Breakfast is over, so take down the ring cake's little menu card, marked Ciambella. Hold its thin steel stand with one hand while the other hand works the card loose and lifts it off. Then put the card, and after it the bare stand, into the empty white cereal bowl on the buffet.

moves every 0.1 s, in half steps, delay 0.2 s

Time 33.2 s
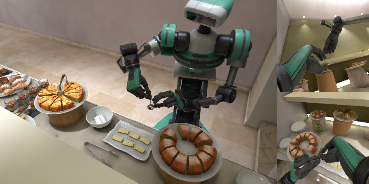C537 R512626409562578490459521411000t514542624i517551625m507545563r490543556l478542551e484635503 L521638415407514466508598520021t515471625i524436626m507435625r490459565l478461558e636675478

R442524519500524506500 L540478518l501500500
R443530532500532506500 L539472516
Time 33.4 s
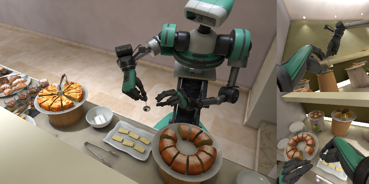C537 R507627408562578489458521412000t514543624i517551625m507545563r490543556l478542551e484635504 L526637416407514466508598520021t515471625i524436626m507435625r490460566l478461559e641676478

R444532539498538507500 L535474515
R448532541498538507500 L526480511
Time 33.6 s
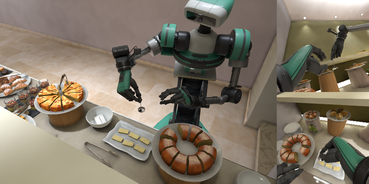C537 R501629409560579485452520415000t515543624i517551625m507545563r490543556l478542551e482635508 L530635418407514466508598520021t515471625i524436626m507435625r490460566l478461559e645676479

R448532541501538507500 L515488505
R448532538501538507500 L507494502
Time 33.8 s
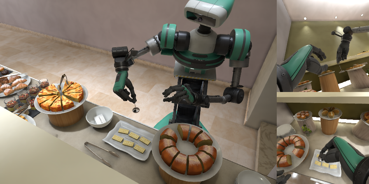C537 R495633413556580477441519422000t515543624i517551625m507545563r490543556l478542551e480636515 L533632419407515466508598520021t515471625i524436626m507435625r490460566l479461559e649677479

R448532538501540507500
R448532538499538508500
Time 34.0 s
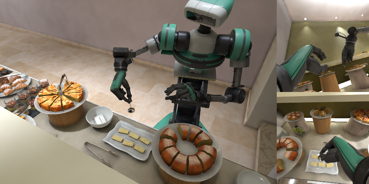C537 R490636416550581470430517430000t515543624i517551625m507545563r490543556l478542551e478637522 L535631420407514466508598520021t515471625i524436626m507435625r490460566l479461559e651677479

R448532538499538508500
R450532537500538506500
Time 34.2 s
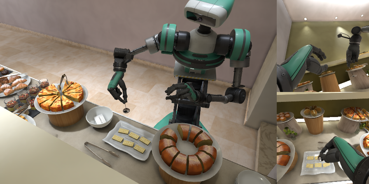C537 R484640420543582463421515441000t515543624i517551625m507545563r490543556l478542551e476636528 L535631420407514466508598520021t515471625i524436626m507435625r490460566l479461559e651677479

R451532538500538506500
R450532537501538507500
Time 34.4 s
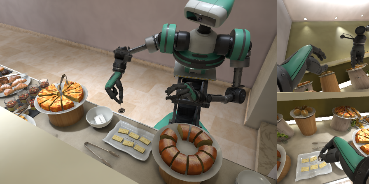C537 R478643424536583458413512452000t515543624i517551625m507545563r490543556l478542551e475634534 L535631420407514466508598520021t515471625i524436626m507435625r490460566l479461559e651677479

R450532537501540507500
R450532537501540507500i502492497
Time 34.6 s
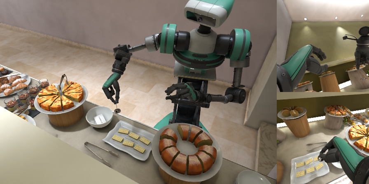C537 R473646427528584453407511464000t515543624i517551625m507545563r490543556l478542551e475633539 L535631420407514466508598520021t515471625i524436626m507435625r490460566l479461559e651677479

R448534538499538508500e501496523 L500500500
R447534536499538508500t502510497i502490496e502500520
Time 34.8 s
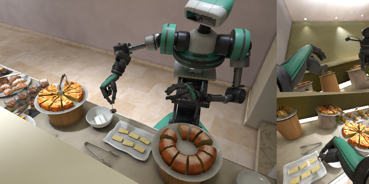C537 R467650431520584450403509477000t515543624i517552625m507545563r490543556l478542551e474632542 L535631420407514466508598520021t515471625i524436626m507435625r490460566l479461559e651677479

R447538536501538507500t502508497i501492497e503508516
R448542535500536506500t502510496i501490496e505512512
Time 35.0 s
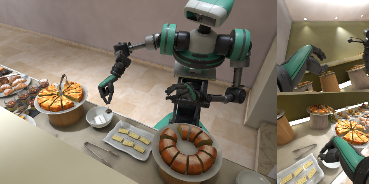C537 R462653434510585448401506490000t515543624i518551625m507545563r490543556l478542551e475632545 L535631420407514466508598520021t515471625i524436626m507435625r490460566l479461559e651677479

R457548530500530506500t502512495i501488495
R466552522501522504500t502507498i500494498
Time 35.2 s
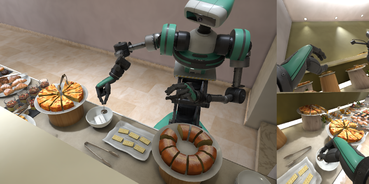C537 R456657438501585447400503503000t515543624i518551625m507545563r490543556l478542551e475633546 L535631420407514466508598520021t515471625i524436626m507435625r490460566l479461559e651677479

R476556516500512503500
R484560509501506501500
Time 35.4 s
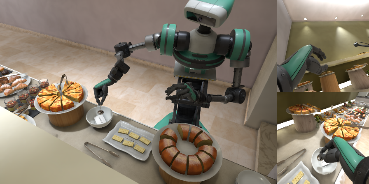C537 R452660441495585447401502512000t515543624i518551625m507545563r490543556l478542551e476634548 L535631420407514466508598520021t515471625i524436626m507435625r490460566l479461559e651677479

R488560505i501493497
R491560502e507516502
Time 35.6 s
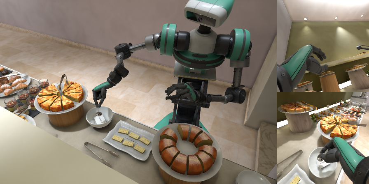C537 R448667443490585448402500519000t515543624i517551625m507545563r490543556l478542551e476636548 L535631420407514466508598520021t515471625i524436626m507435625r490460566l479461559e651677479

R494554502e507514505
R496540501e505510503
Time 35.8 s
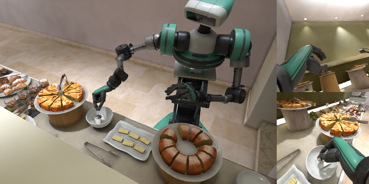C537 R447673443490585448402500520000t515543624i517551625m507545563r490543556l478542551e477639549 L535631420407514466508598520021t515471625i524436626m507435625r490460566l479461559e651677479

R499522501t501504499i500497499
R499510501t499500500i500500501
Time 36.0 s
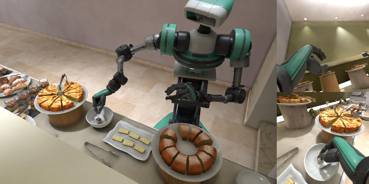C537 R446679444490585448402500520000t515543624i517551625m507545563r490543556l478542551e478640549 L535631420407514466508598520021t515471625i524436626m507435625r490460566l479461559e651677479

Rt500499500i500501500
Rt500498500i500501499
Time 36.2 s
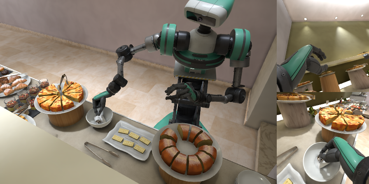C537 R446682444490585448402500520000t515542624i517551625m507545563r490543556l478542551e478641549 L535631420407514466508598520021t515471625i524436626m507435625r490460566l479461559e651676479

Rt501498500i500504500
Rt501499499i500504499
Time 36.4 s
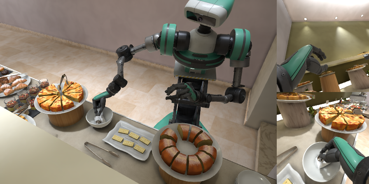C537 R446682444489585448402500520000t515541624i517553626m507545563r490543556l478542551e479641549 L535631420407514466508598520021t515471625i524436626m507435625r490460566l479461559e651676479

Rt501492499i499513499m500499504r500498504l500498503
Rt500490500i498514499m500499506l500499503
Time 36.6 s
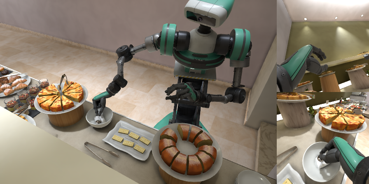C537 R446682444490585448402500520000t515538625i517551625m507545563r490543556l478542551e479641549 L535631420407514466508598520021t515471625i524436626m507435625r490460566l479461559e651676479

Ri498509500m500498505r500498507l501498506
Rm500498504l501500503
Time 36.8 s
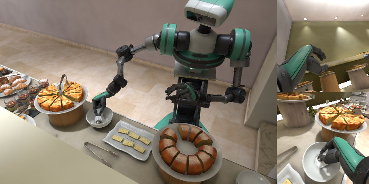C537 R446682444490585448402500520000t516537624i517555625m507545564r490542557l478541551e479641549 L535631420407514466508598520021t515471625i524436626m507435625r490460566l479461559e651676479

Rm500499504r500500504l500500503
Rm500500502r500500502l500500502
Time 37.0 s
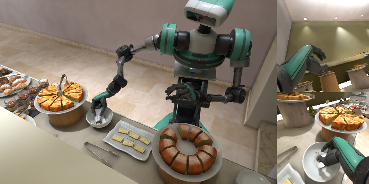C537 R446682444490585448402500520009t515530624i515565625m507544568r490541560l478540554e479641549 L535631420407514466508598520021t515471625i524436626m507435625r490460566l479461559e651676479

Rm499500502r500500502
Rm499500502r500500502
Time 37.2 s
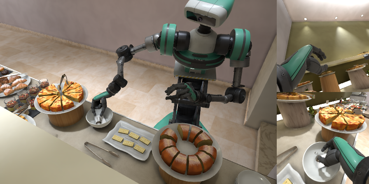C537 R446682444490585448402500520010t515529624i515565625m507542571r490541564l478540557e479641549 L535631420407514466508598520021t515471625i524436626m507435625r490460566l479461559e651676479

Rl501500501
R500496500m500501501
R503488500m500501501
R504478499m500501501l500499501
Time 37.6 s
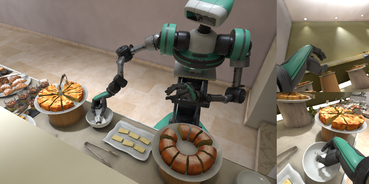C537 R446682444490585448402500520010t515529624i515565625m506542573r490540566l478540558e479641549 L535631420407514466508598520021t515471625i524436626m507435625r490460566l479461559e651676479

R507460499m500501501
R511440501
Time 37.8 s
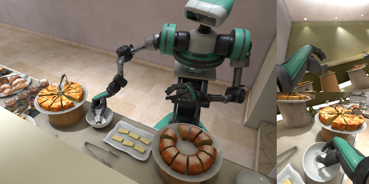C537 R446682444490585448402500520010t515529624i515565625m506543573r490541566l479540559e478641549 L535631420407514466508598520021t515471625i524436626m507435625r490460566l479461559e651676479

R519428507e490474504
R528424513e490472506
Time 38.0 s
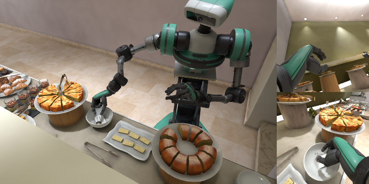C537 R446678444490585448402500520010t515529624i515565625m506543574r490540566l478539560e478640549 L535631420407514466508598520021t515471625i524436626m507435625r490460566l479461559e651676479

R537420523e495480512
R545418530e499490514
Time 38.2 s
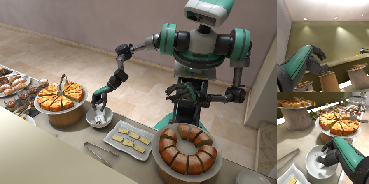C537 R448671444489585448402500520010t515529624i515565625m506543574r490540566l478539560e477637549 L535631420407514466508598520021t515471625i524436626m507435625r490460566l479461559e651676479

R543424531e501496510
R538438528500500500500e501502507
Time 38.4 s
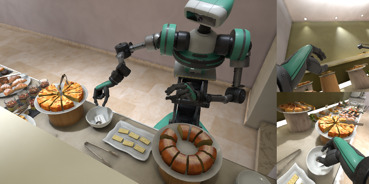C537 R451663446489585448402500520010t515529624i515565625m506543574r490540566l478539560e476635550 L535631420407514466508598520021t515471625i524436626m507435625r490460566l479461559e651677479

R527456519e500500503
R516472512
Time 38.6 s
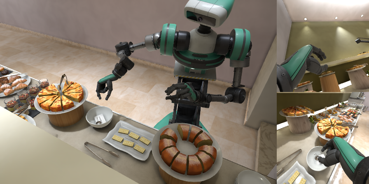C537 R455657448489585448402500520010t515529624i515565625m506543574r490540566l478539560e477635552 L535631420407514466508598520021t515471625i524436626m507435625r490460566l479461559e651676479

R508486506
R503494503
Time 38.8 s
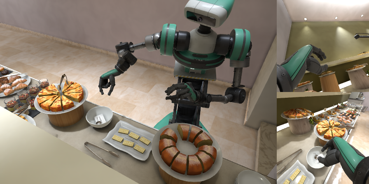C537 R459650451489585448402500520010t515529624i515565625m506543574r490540566l478539560e477635552 L535631420407514466508598520021t515471625i524436626m507435625r490460566l479461559e651677479

hold
hold
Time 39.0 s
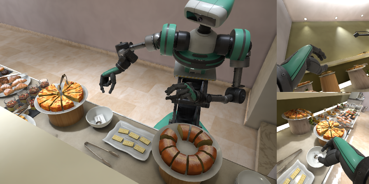C537 R460649452489585448402500520010t515529624i515565625m506543574r490540566l478539560e477635552 L535631420407514466508598520021t515471625i524436626m507435625r490460566l479461559e651677479

hold
hold
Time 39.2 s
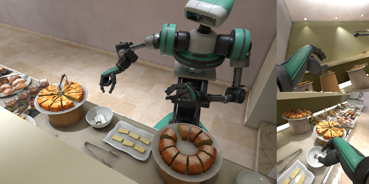C537 R460648452489585448402500520010t515529624i515565625m506543574r490540566l478539560e477635552 L535631420407514466508598520021t515471625i524436626m507435625r490460566l479461559e651677479

R500500500
hold
